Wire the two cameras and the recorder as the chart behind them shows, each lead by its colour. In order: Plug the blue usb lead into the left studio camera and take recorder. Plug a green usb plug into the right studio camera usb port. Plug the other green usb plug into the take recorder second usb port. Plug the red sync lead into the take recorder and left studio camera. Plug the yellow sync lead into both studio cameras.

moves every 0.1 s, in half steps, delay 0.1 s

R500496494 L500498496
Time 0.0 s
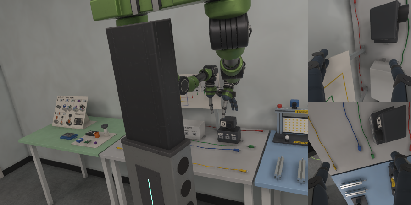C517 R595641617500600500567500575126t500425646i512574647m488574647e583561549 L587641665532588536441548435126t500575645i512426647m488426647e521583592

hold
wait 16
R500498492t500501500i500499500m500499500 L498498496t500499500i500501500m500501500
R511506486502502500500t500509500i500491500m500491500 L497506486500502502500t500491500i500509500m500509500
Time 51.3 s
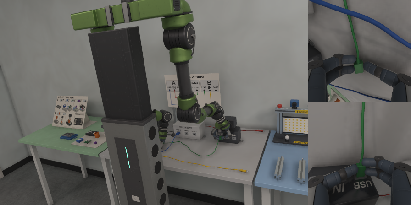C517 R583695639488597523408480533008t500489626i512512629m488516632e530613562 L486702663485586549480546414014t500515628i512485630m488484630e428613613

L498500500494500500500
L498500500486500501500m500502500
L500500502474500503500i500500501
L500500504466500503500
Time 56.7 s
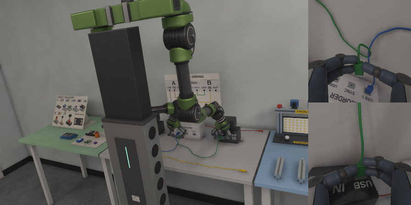C517 R583695639488597523408480533008t500489626i512512629m488516632e530613562 L520688648521598505409518537009t500512626i512488629m488485631e442612618

L581508525502550498500
L577512529502544500500
L567520533502534500500
L555526536502524500500
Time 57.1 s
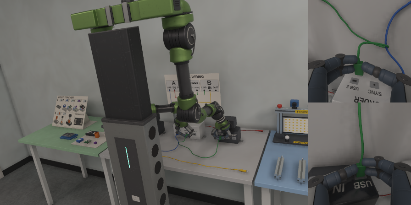C517 R583695639488597523408480533008t500489626i512512629m488516632e530613562 L531689651522597500420518557009t500512626i512488629m488485631e450611620

L542530538
L529532537t500486491i500512493m500516491
L517522527t500484489i500514492m500517490
Lt500487492i500511494m500515492
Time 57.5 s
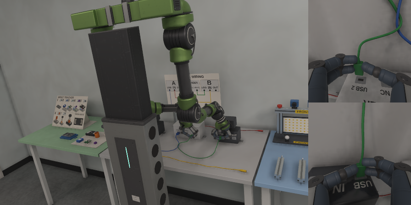C517 R583695639488597523408480533008t500489626i512512629m488516632e530613562 L539695658522598499425518563008t500511626i512488629m488485631e461608624

Lt500488494i500510495m500514493
Lt500488493
L498500498i500511495m500514492
hold
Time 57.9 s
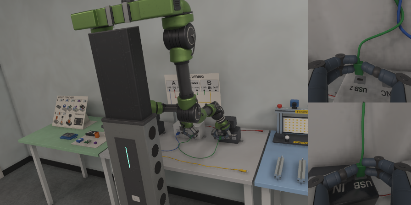C517 R583695639488596523408480533008t500489626i512512629m488516632e530613562 L539695659522597499425518563009t500512626i512488629m488484631e462608624

L498500500500502498500
L502498504498502496500
L504498508494500492500
L506498512494500492500
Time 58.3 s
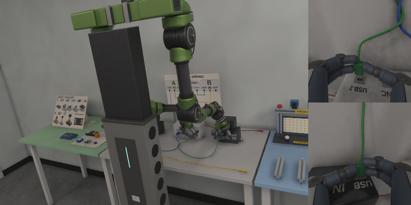C517 R583695639488596523408480533008t500489626i512512629m488516632e530613562 L539695659524597498425520564009t500512626i512488630m488484631e462608625

L506498512
L506498512
L506498512
L506496512
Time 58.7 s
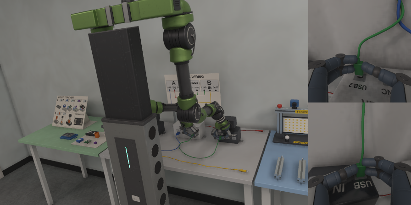C517 R583695639488597523408480533008t500489626i512512629m488516632e530613562 L541695661526596496426523563009t500512626i512488630m488484631e462608626

L507496514
Lt500486491i500513493m500516491
Lt500484489i500514492m500518490
Lt500482487i500516490m500520488
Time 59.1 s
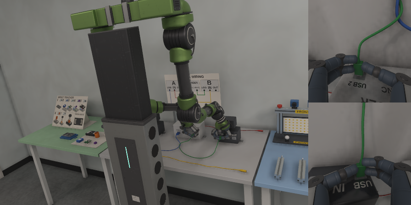C517 R583695639488596523408480533008t500489626i512512629m488516632e530613562 L541695662526597496426523563008t500511626i512488630m488484631e463608626

hold
hold
L508494510
L511494516
L513492520
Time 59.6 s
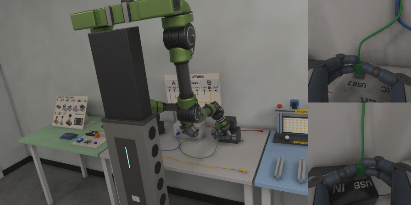C517 R583695639488596523408480533008t500489626i512512629m488516632e530613562 L541695662526597496426523563008t500511626i512488629m488484631e463607626

L515492521
L515494521
L513498518
L513498518
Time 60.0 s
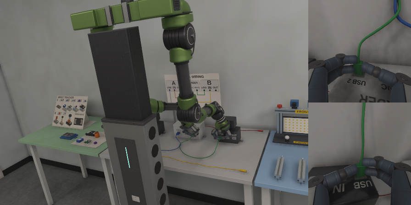C517 R583695639488596523408480533008t500489626i512512629m488516632e530613562 L541695663525597495426522563008t500511625i512488629m488484631e465607627

L513498518
hold
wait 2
L508498512
L504498506
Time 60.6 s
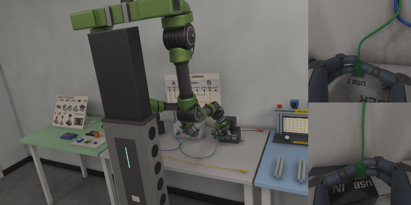C517 R583695639488596523408480533008t500489626i512512629m488516632e530613562 L542695663525597496426522563008t500511625i512488629m488484631e465607627

L500500500
L498500496
L496500496
hold
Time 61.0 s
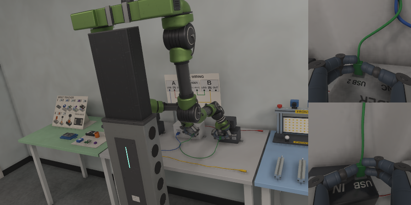C517 R583695639488597523408480533008t500489626i512512629m488516632e530613562 L541695663526596496426523563008t500511625i512488629m488484631e464607627

hold
hold
L498500498500502502500t500483488i500515491
Rt500512492i500491495m500485491 Lt500489493i500510494m500514492
Rt500499499i500501499m500497496 Lt500502500i500499499m500503497
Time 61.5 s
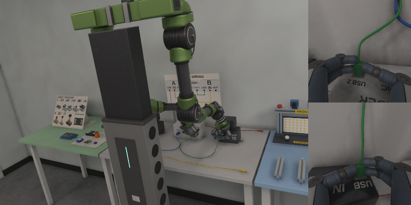C517 R583695639488597523408480533008t500489626i512512629m488516632e530613562 L541695663526597496426522563008t500511625i512488629m488484631e464607627

Rt500489503i500509502m500505499 Lt500511504i500491501m500495499
Rt500488503i500510502m500506499 Lt500512504i500490501m500494499
Rt500489503i500509501m500506499 Lt500511504i500491502m500494500
Rt500495501i500504500m500503499 Lt500504501i500496501m500497500
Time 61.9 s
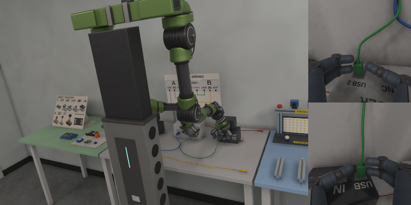C517 R583695639488597523408480533027t500478629i512521631m488522631e530613561 L541695663525597496426522564027t500523629i512479630m488479630e464607627

Rt500499500i500501500m500501500
R498498498m500499500 L498498498
R494492494t500501500 L494490492
R491484486 L489482484
R487476480 L485474477
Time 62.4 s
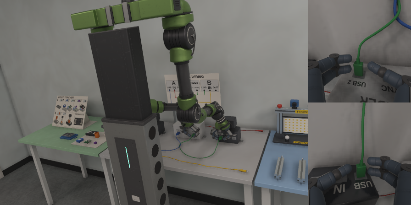C517 R583694638488596523408480533028t500477629i512523631m488522630e529613560 L541694662525597496426522564029t500524630i512478631m488478630e463608626

R485470477 L483466471
R481460469 L475452463
R478448461 L464438459500496500500
R486434454500498498500 L441432470500488502500
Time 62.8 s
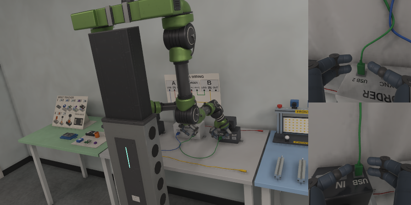C517 R580689634488596523408480533028t500477629i512523631m488522630e526613555 L538688657525597496426522563029t500524630i512478631m488478630e456610623

R498420454498494498500 L415430487500478504500
R524408459496490496500 L392432510502470506500
R549400468492486496500 L377436527502464506500
R573402485492482494500 L369438535502460508500
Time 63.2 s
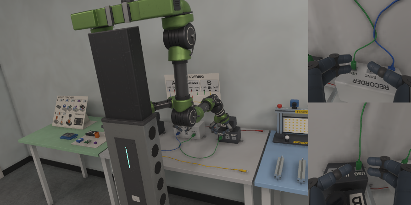C517 R583676627488597521406482529028t500477629i512523631m488522630e523612551 L523677657523597500417520553029t500524630i512478631m488478630e443612619

R590408503492482494500 L367438539502458508500
R601420522492482494500 L372436547506458504500
R607432536490482494500 L376434557510460500500
R610440546490482494500 L380434565514462495500
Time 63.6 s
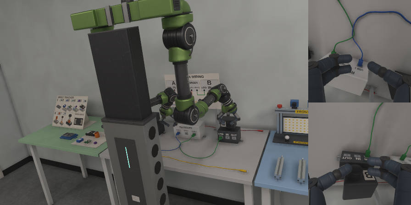C517 R597663629489598516403486521028t500477629i512523631m488522630e529613560 L503668665521598507407517534029t500524630i512478631m488478630e431613615

R612444552492482494500 L383434569516464495500
R614446554492482494500 L383436571516466497500
R614446554492482492500 L383436571516466499500
R614450556492484492500 L381438569514468501500
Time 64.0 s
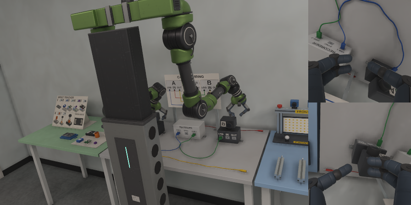C517 R615654637490599510401489512028t500477629i512523631m488522630e543611574 L485657676521596519403518517029t500524630i512478631m488478630e425612608

R612454560494484494500 L378440565514468503500
R611460566494486494500 L374442563514468505500
R611466570494486494500 L374442559512468508500
R609472576494486494500 L372442557512468510500
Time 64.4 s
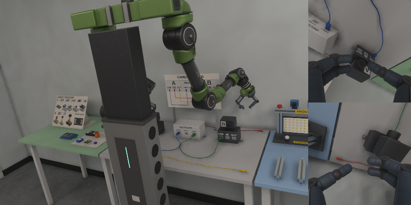C517 R633648647492600505400492504028t500477629i512523631m488522630e557604586 L466648687515595528401516501029t500524630i512478631m488478630e424611603

R607480578496486494500 L370444555510468512500
R601486580496488494500 L370446551509468514500
R595490578496490494500 L374448547509468514500
R579492567496492496500 L391454538506472512500
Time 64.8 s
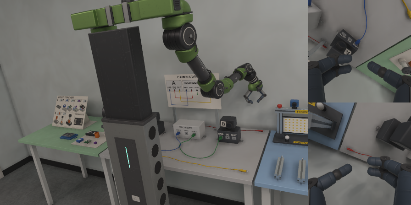C517 R650646659494600501400494497028t500477629i512523631m488522630e572592599 L446640695505594534402510485029t500524630i512478631m488478630e428612603

R562494554498494496500 L413464529506478510500
R537494533 L443476518
hold
hold
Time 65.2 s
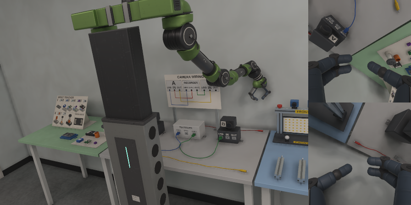C517 R658646666495600500400495495028t500477629i512523631m488522630e579583606 L435635699498593537403507476029t500524630i512478631m488478630e431612605

hold
R498500498500498500500
hold
hold
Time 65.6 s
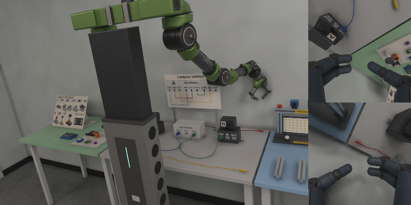C517 R658646666496600500400496494028t500477629i512523631m488522630e580583607 L435635699497593537403507476029t500524630i512478631m488478630e431612605

hold
L498500498
R498502498e502504502 L498506498e500506504
R498514498e502514502 L498516498e500518504
R498528498e502530502 L498530498e500532504
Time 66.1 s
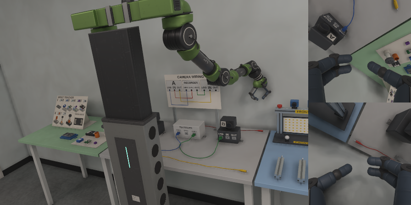C517 R658646666496600500400496494028t500477629i512523631m488522630e580583607 L435636699497593537403507476029t500524630i512478631m488478630e431613605

R498544498e502542502 L498546498e500546504
R498558500e502550502 L498560498e500554502
R498568498e502554502 L498568498e500558500
R498568498e502556502 L498570498e500558500
